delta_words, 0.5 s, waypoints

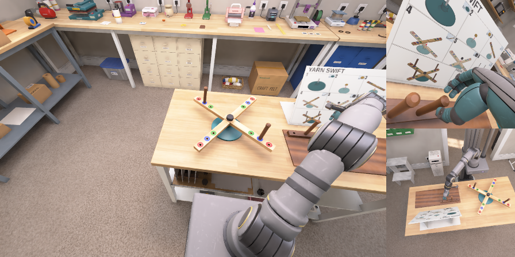R 625 512 439, 2 100 2, 70 -3 71, 28, tips 13 19 104, 20 59 105, 5 59 105. Base. Head 8 52. Camera 643, 0 79 62, 100 0 0

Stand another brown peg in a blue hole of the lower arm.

R down 15 close 13t500506500i500493500m500492500 B500500500
